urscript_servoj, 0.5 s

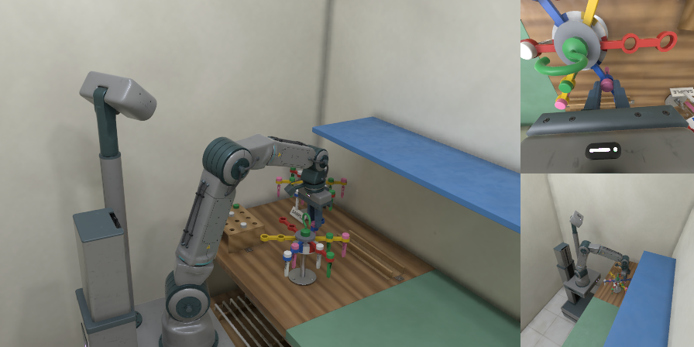R joints 16 12 32 100 -8 64 14, 522 97 167, 12 1 -99, -10 100 0, 21. Torso joints 377. Base. Camera -287 -1035 934, 43 81 -40, 89 -46 3
servoj([0.2745, 0.2067, 0.5661, 1.7455, -0.1448, 1.1089, 0.2364])
rq_move(207)
set_torso([0.377])
set_base([0.000, 0.000, 0.0000])

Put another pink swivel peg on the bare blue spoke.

servoj([0.2732, 0.2083, 0.5653, 1.7509, -0.1465, 1.1015, 0.2386])
rq_move(175)
set_base([0.000, 0.000, -0.0003])
